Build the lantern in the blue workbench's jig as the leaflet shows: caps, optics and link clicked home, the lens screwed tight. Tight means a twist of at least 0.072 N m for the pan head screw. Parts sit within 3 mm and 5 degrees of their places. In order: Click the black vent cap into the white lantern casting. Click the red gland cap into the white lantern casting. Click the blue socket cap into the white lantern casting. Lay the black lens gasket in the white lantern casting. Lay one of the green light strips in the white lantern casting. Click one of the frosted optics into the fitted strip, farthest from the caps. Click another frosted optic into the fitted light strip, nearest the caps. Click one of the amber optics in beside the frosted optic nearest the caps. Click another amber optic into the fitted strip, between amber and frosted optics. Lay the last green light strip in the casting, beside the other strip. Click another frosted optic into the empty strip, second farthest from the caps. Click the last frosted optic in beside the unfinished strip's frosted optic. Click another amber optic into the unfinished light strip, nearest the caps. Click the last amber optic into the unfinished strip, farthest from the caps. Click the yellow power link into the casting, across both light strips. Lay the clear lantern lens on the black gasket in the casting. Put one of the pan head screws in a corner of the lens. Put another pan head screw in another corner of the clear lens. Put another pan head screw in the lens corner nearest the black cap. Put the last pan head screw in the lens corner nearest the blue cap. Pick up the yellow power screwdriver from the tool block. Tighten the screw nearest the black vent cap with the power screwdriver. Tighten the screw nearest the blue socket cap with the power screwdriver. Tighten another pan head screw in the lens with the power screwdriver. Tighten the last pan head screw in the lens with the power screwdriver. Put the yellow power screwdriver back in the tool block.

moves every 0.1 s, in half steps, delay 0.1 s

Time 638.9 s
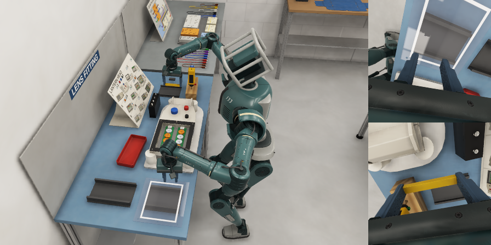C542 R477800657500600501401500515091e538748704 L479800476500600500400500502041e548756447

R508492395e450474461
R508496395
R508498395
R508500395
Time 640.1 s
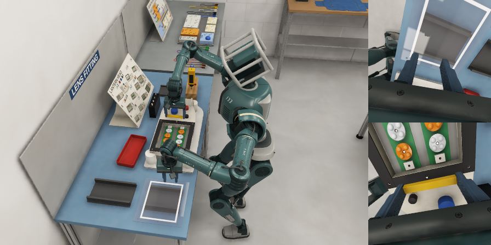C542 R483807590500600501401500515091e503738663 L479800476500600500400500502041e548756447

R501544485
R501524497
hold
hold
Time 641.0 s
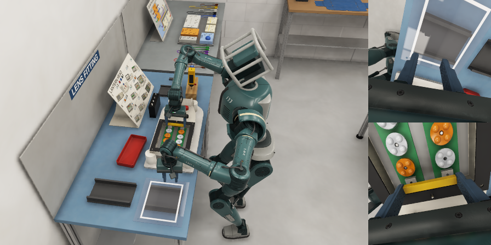C542 R483816586500600500401500516091e499743657 L479800476500600500400500502041e548756447

R500506500
R500510500
R500508500
hold
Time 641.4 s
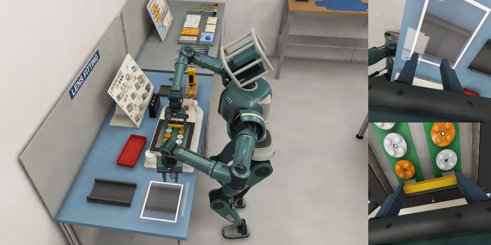C542 R483818586500600500401500516091e499744657 L479800476500600500400500502041e549755447

hold
R500510500
R500520500
R500518500
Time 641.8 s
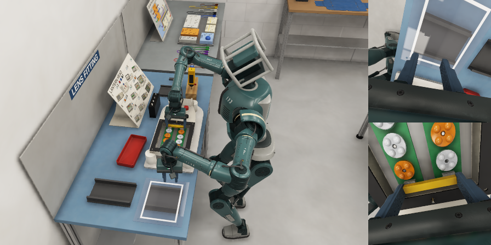C542 R483819586500600500401500516091e499744657 L479800476500600500400500502041e549755447

L498502501
hold
hold
R498510501
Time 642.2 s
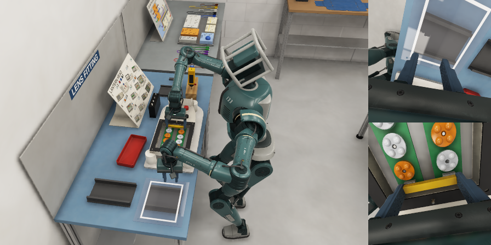C542 R483819586500600500401500516091e499744657 L479800476499600500400499502041e549755447

R498502501
R498500501
R498498501
hold
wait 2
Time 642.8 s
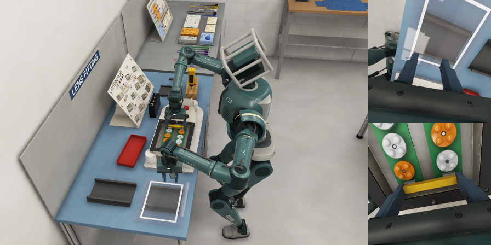C542 R483819586500600500401500515091e499744657 L479800476500600500400500502041e549755447

R498500501498500501514
R498502501498500501508
R501502502500500500500
hold
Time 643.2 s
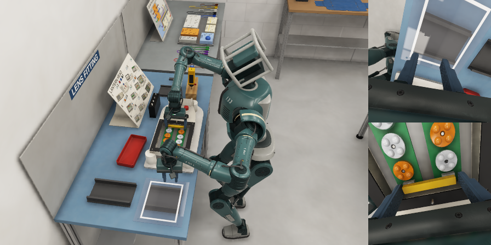C542 R483819586500600500401500516099e499745657 L479800476500600500400500502041e549755447

R502500499
hold
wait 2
R500474500
R500448500
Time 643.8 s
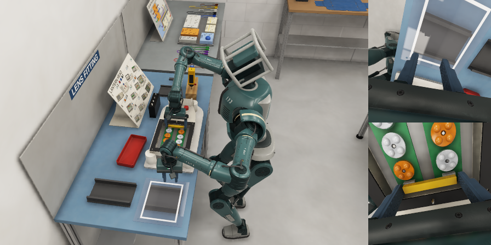C542 R483819586500600500401500516099e499744657 L479800476500600500400500502041e549755447

R500442500
R500454500
R498474501
R500492500
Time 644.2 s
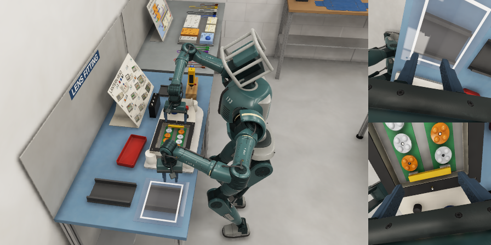C542 R483808586500600500401500516099e501740658 L479800476500600500400500502041e549755447

hold
hold
hold
B499504503
B498510507
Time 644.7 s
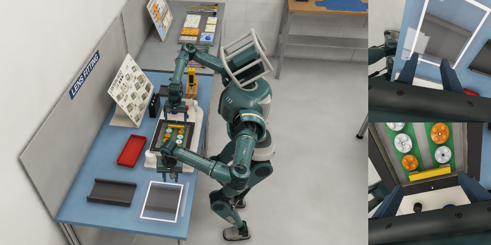C542 R483807586500600500401500516099e501739658 L479800476500600500400500502041e549755447

B497517512
B496523517
B496528520
B495531522
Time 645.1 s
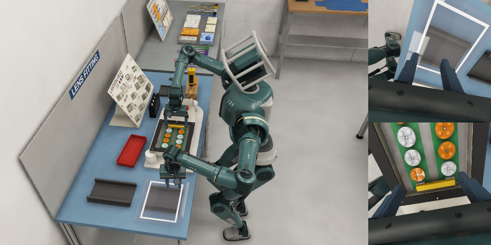C542 R484807576500600500401500512099e499739648 L484800466500600500400500499041e554755439

B494533523
R500500500 B494532522
B495529520
B496525518
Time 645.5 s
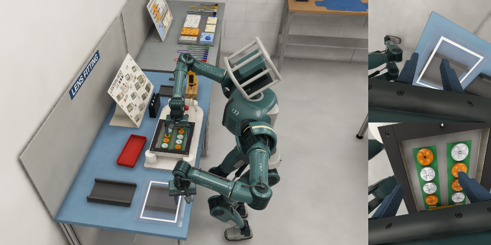C542 R487807554500600500400500505099e497739628 L494800445500600500400500492041e567755423

B497519514
B498513510
B499506505
hold
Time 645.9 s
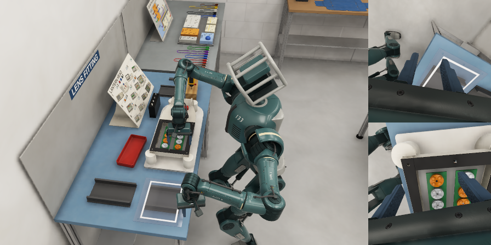C542 R489807541500600500400500501099e496739615 L502800432499600500401500487041e575755414

hold
R500484500 L500484500
R498472494500500500460 L499472498500498500509
R484484468500504500460 L487480500500488500500
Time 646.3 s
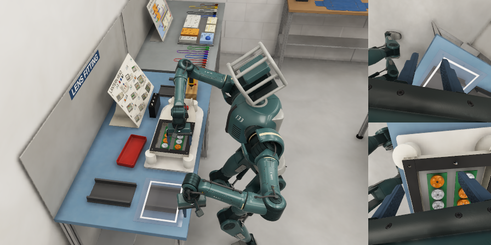C542 R489806541500600500400500500099e496739615 L502799432500600500401500487041e575754413

R469508439500508500460 L475496503500476500500
R462528425500510500463 L473506501500468500500
R461540423500510500500 L479508501500464500500
R461546423500510500500 L482508502500462500500
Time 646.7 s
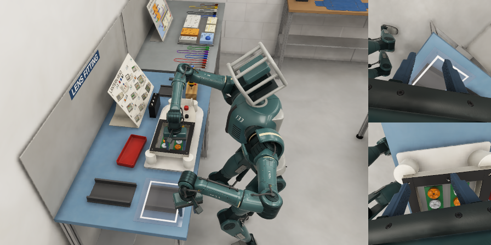C542 R484807529500600500400500506069e495741603 L498797432500600500404500471050e571752414

R464550424498510501500 L482508502500462500500
R466554429499510503500 L481510501502464499500
R470554441501510502500 L479510501500464500500
R480550463 L482510502500462500500e485490505
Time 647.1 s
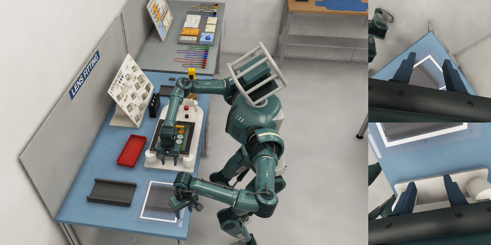C542 R476817513500600500401500513050e495750585 L494799432500600500416500445050e567751415

R492542484 L484510502500462500500e487490505
R499524496 L482510502500464500500e485492505
L482512502500464500500
L482510502501464502500
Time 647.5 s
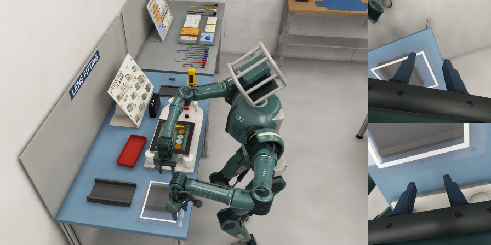C542 R473826508500600500401500516050e496756578 L490801433500600499436500424050e564749416

L484510502500464500500
L481510501500462500500
L482512502500464500500
L484512502502464499500
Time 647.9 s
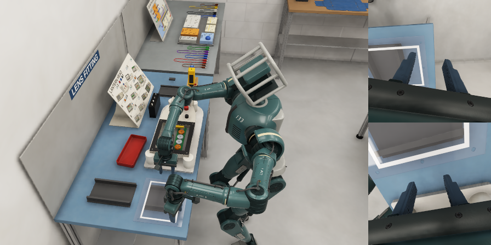C542 R473826508500600500401500516050e496756578 L486804433500600499460499408050e560749418

L482510502500464500500
L481512501500464500500
L483512500500462500500e486494507
L484512502501462502500e486492507
